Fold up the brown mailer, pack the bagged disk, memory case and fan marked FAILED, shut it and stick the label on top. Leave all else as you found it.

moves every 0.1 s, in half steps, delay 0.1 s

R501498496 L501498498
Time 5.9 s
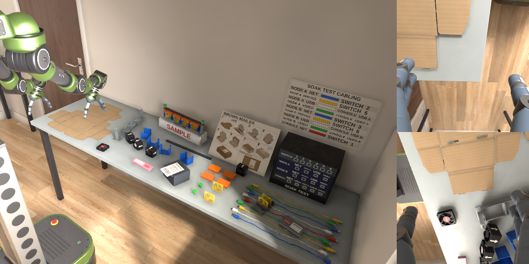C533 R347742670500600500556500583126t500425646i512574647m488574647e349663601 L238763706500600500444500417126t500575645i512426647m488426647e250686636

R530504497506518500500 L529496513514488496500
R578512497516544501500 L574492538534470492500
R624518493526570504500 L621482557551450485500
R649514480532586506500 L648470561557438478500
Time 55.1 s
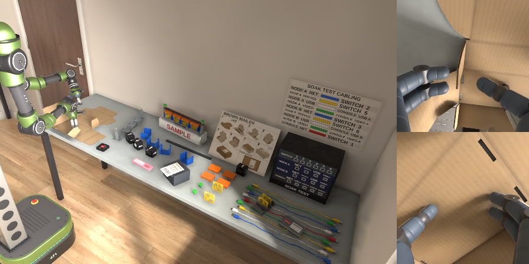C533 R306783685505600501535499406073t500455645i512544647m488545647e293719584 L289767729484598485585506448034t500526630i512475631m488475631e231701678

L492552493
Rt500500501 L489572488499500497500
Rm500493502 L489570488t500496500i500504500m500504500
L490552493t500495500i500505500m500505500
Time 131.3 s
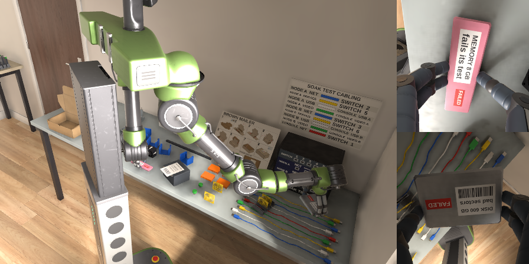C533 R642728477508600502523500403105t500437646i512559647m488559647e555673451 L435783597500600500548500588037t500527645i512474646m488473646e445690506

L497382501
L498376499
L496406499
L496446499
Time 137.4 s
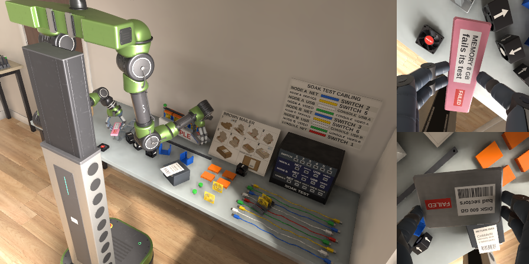C533 R513735612508600504547500412105t500436646i512558647m488558647e453697539 L385745635500600500599500514037t500527645i512474646m488473646e330691556

B495573568
B495571566
B496568563
B496564560
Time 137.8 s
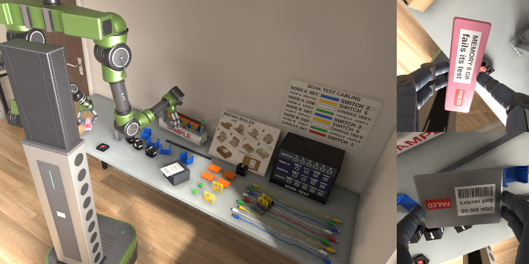C533 R469735646507600505563499423105t500436646i512558647m488558647e424697564 L339745645500600500594500533037t500527645i512474646m488473646e301691556

B496561557
B496557553
B497552548
B498546543
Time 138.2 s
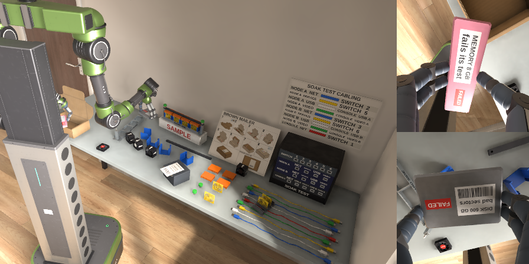C533 R429735668506600506575499434105t500436646i512558647m488558647e397697580 L300745645500600500588500548037t500527645i512474646m488473646e276691552

B498540537
B499534532
B499528526
B500521520
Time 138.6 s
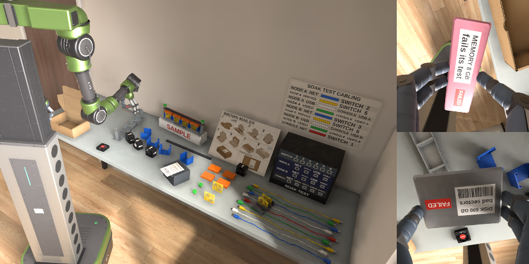C533 R399735679506600507582499442105t500436646i512558647m488558647e374697589 L273745642500600500582500557037t500527645i512474646m488473646e257691546

Lt500488497i500511497 B499515513
B500508507
hold
hold
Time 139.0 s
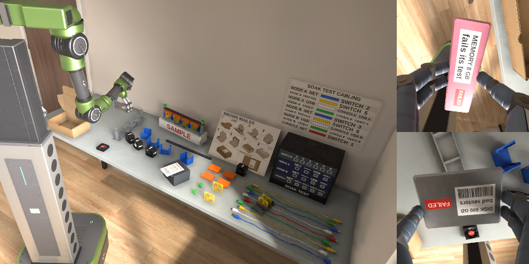C533 R391735681505600507583499444105t500436646i512558647m488558647e369697590 L267745641500600500581500559037t500527645i512474646m488473646e254691544

hold
hold
hold
hold
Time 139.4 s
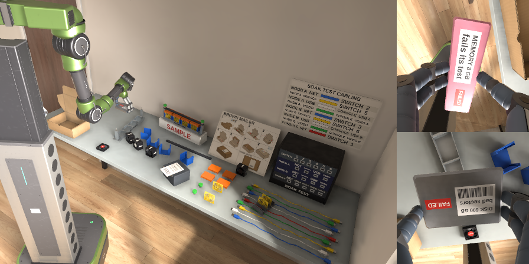C533 R392735681505600507583500444105t500436646i512558647m488558647e369697590 L268745641500600500581500559037t500527645i512474646m488473646e254692545

R454500467
R411506436500498500500
R373512410500496500500
R358512399
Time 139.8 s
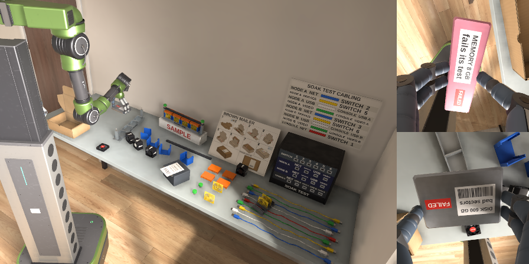C533 R382736675505600507584499445105t500436646i512558647m488558647e365697581 L268745642500600500581500559037t500527645i512474646m488473646e254692545

R351514399502496501500
R351518401500496500500
R348522408499494502500
R347526414499494502500
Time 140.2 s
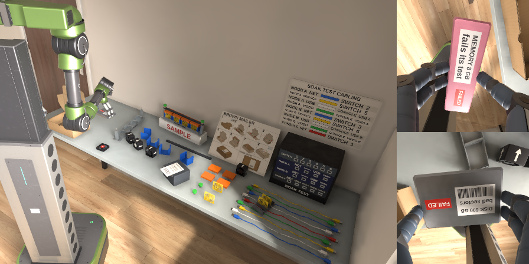C533 R362738661506600507584499447105t500436646i512558647m488558647e362696566 L268745641500600500581500559037t500527645i512474646m488473646e254692545

R345528418501494503500
R342530423501494503500
R339534431501494503500
R337536445501494503500
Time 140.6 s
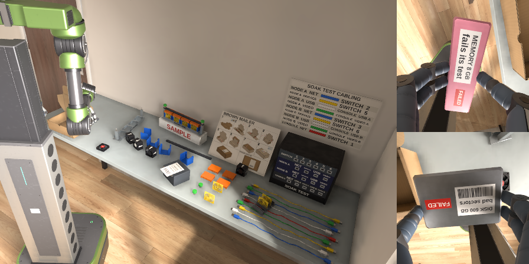C533 R338743649505600507586499449105t500436646i512558647m488558647e369693553 L268745641500600500581500559037t500527645i512474646m488473646e254692545

R340540481499494502500
R345542525499494502500
R363542576
R381542613501496503500
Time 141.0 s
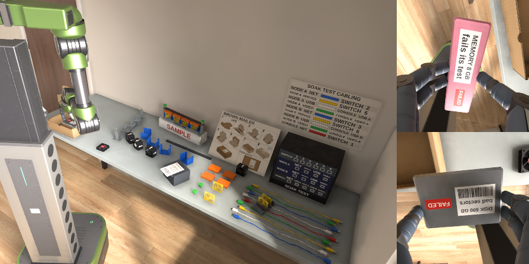C533 R314749647505600507588499452105t500436646i512558647m488558647e377695561 L268745641500600500581500559037t500527645i512474646m488473646e254692545

R398538638501496503500
R410536648501496503500
R420532642499496502500
R430526629
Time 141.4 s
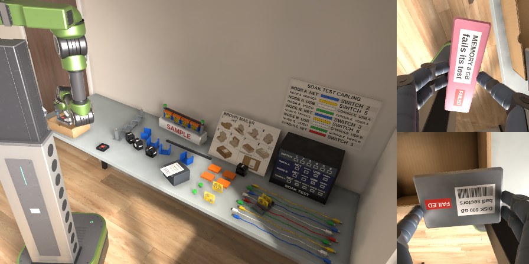C533 R296757670504600507589499454105t500436646i512558647m488558647e359697587 L268745641500600500581500559037t500527645i512474646m488473646e254692545

R453516590502498501500
R474506550
Rt500513502m500488501
hold
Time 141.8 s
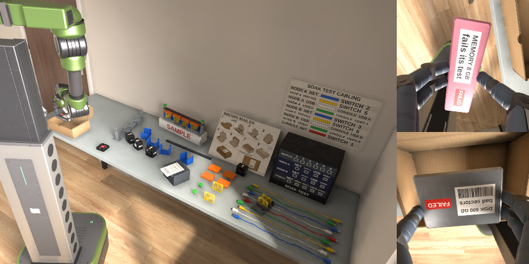C533 R290759681504600507589499455105t500436646i512558647m488558647e352695598 L268745642500600500581500559037t500527645i512474646m488473646e254691545

hold
hold
hold
hold
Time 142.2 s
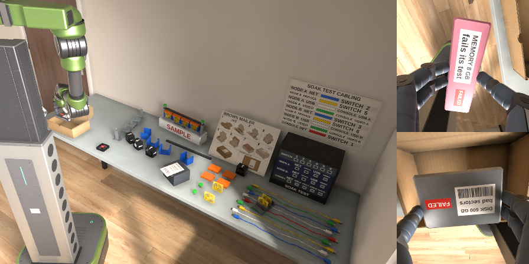C533 R290759681504600508589500455105t500436646i512558647m488558647e352695598 L268745641500600500581500559037t500527645i512474646m488473646e254691545

R502498501
hold
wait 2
R510522509
R515548517
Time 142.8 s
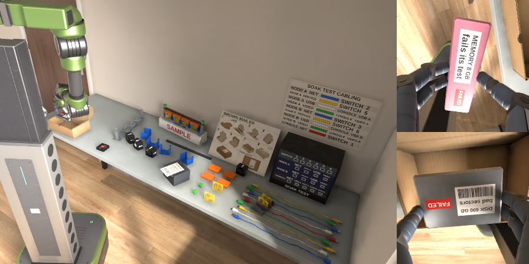C533 R290759682504600508589500455105t500436646i512558647m488558647e352695598 L268745641500600500581500559037t500527645i512474646m488473646e254691545

R519574521
R514586517
R508588509
R506584502
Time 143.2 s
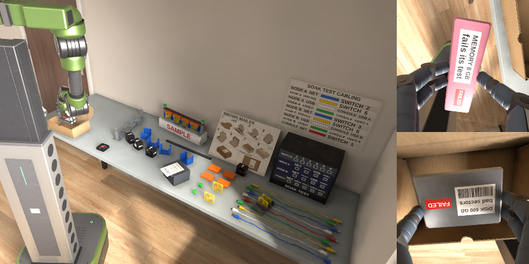C533 R292769685504600508589500455105t500436646i512558647m488558647e351694601 L268745641500600500581500559037t500527645i512474646m488473646e254692545

R503568499
R503554497t500510502i500491501m500491501
R503532499t500503501i500497501m500497501
R503516499499500502500t500499500i500501500m500501500
